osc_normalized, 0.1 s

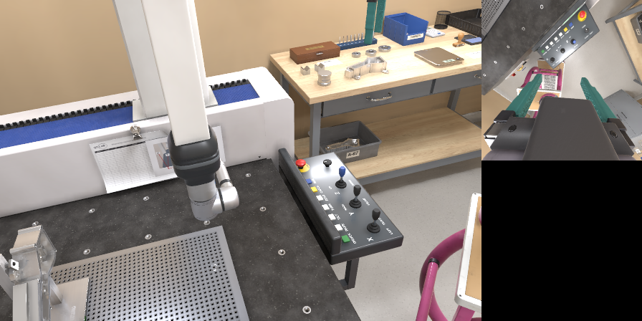R 655 -165 1432, 0 0 -100, 0 -100 0, 80. Camera 437 796 1752, 46 -66 -59, -85 -51 -9

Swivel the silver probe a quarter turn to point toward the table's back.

[0.031, 0.055, -0.044, 0.019, 0.007, 0.028, 0.00]
